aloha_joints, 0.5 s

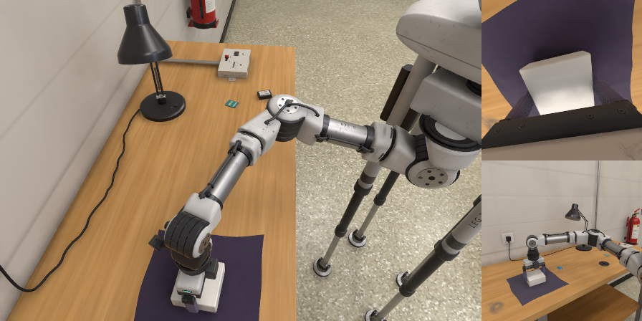R joints 58 100 -93 83 100 -88 73, 803 -163 33, 1 -1 -100, -74 -67 0, 100. Torso joints 617. Camera 897 108 755, -41 -52 -75, -78 62 0
[1.006, 1.750, -1.621, 1.444, 1.748, -1.540, 1.271, 0.91, 0.617]

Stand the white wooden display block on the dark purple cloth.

[1.005, 1.737, -1.628, 1.446, 1.736, -1.532, 1.273, 1.00, 0.617]
